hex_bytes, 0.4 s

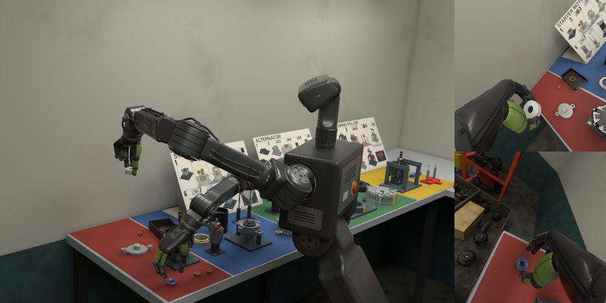R -125 806 1531, -1 100 1, -84 0 -54, 45, tips 15 17 124, 24 77 126, 6 77 125, -10 40 66, -22 39 59. L -282 533 1697, 1 100 -1, 43 -1 -90, 33, tips 16 -23 124, 24 -69 125, 7 -71 125, -10 -43 56, -22 -42 51. Base. Camera 854, 2 26 97, 100 -6 0

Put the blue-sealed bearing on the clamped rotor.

7F77F587E8097F07F686B800800800800800800800800800800800800800800800800800800800800800D16800800800800800800800800800800800800800800800800800800
